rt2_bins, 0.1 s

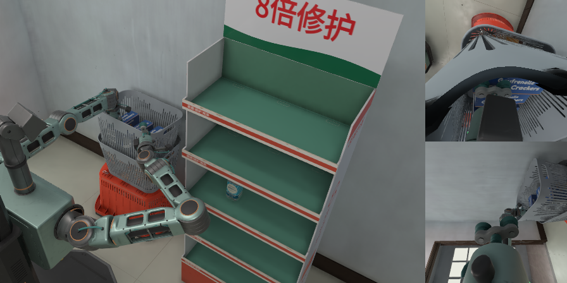R 544 -111 914, 75 66 0, 16 -19 -97, 40. L 771 273 625, 13 1 -99, 99 0 13, 0. Camera -457 -984 1991, 66 37 -65, 52 -85 5

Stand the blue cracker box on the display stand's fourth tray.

0 126 122 122 128 128 131 0 128 128 143 128 127 128 255
